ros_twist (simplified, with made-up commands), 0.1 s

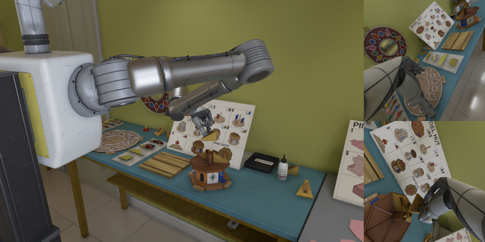R 585 -253 208, 5 -46 -89, 100 10 1, 0, tips 18 41 122, 20 63 123, 7 48 67, -11 47 60. L 498 403 221, 0 0 -100, -82 57 0, 104, tips 9 10 133, 25 -112 135, 6 -113 135, -11 -113 131. Base. Camera -396 -704 650, 81 48 -33, 50 -86 -3

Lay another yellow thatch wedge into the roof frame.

right_twist: {linear: {x: -0.033, y: 0.151, z: -0.110}, angular: {x: -0.02, y: 0.00, z: -0.59}}
right_gripper: {position: 0.001}
right_thumb: {thumb_x: 0.000, thumb_y: 0.000, thumb_z: 0.000}
right_index: {index_x: 0.000, index_y: 0.000, index_z: 0.000}
right_middle: {middle_x: 0.000, middle_y: 0.000, middle_z: 0.000}
right_ring: {ring_x: 0.000, ring_y: 0.000, ring_z: 0.000}
left_twist: {linear: {x: -0.001, y: 0.003, z: -0.001}, angular: {x: 0.00, y: 0.00, z: 0.00}}
left_gripper: {position: 0.104}
left_thumb: {thumb_x: 0.000, thumb_y: 0.000, thumb_z: 0.000}
left_index: {index_x: 0.000, index_y: 0.000, index_z: 0.000}
left_middle: {middle_x: 0.000, middle_y: 0.000, middle_z: 0.000}
left_ring: {ring_x: 0.000, ring_y: 0.000, ring_z: 0.000}
cmd_vel: {linear: {x: 0.000, y: 0.000}, angular: {z: 0.00}}
